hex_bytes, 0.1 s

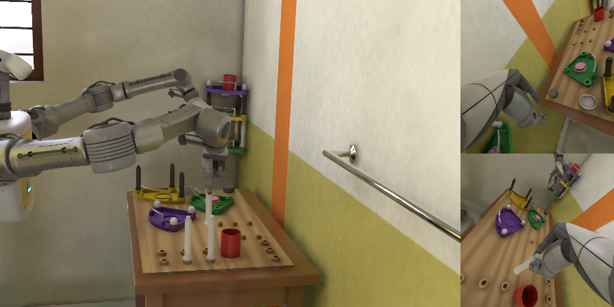R -43 468 1623, 0 100 2, 6 -2 100, 4, tips 16 35 134, 17 64 135, 7 48 68, -11 46 60. L -97 440 2297, 0 100 0, -88 0 48, 18, tips 15 -27 134, 16 -75 136, 7 -47 80, -11 -43 71. Base. Camera 663, 1 22 98, 100 -3 0

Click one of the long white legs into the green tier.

7FD9707E9800800800FFF8068127F48067EC7F78008008008008008007FA800805800800800D65800800800800800800800800800800800800800800800
